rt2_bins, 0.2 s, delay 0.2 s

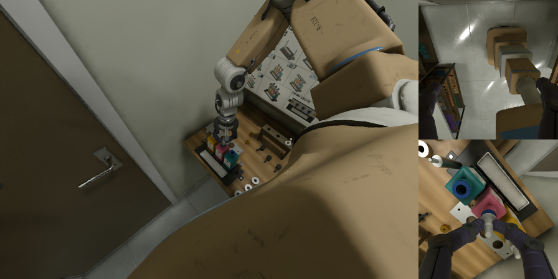R 314 -334 1014, 1 -3 -100, 71 70 -1, 7, tips 0 -12 146, 0 11 147. L 331 229 1332, -18 0 -98, 0 -100 0, 126, tips 0 75 146, 0 -74 147. Base. Head -40 55. Camera 71 -47 1552, 44 -37 -82, -64 -77 0

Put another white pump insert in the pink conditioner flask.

0 127 128 126 128 128 128 255 128 128 128 128 128 128 128 128 125 128 128 128 0 128 128 128 128 128 128 128 128 128 128 128
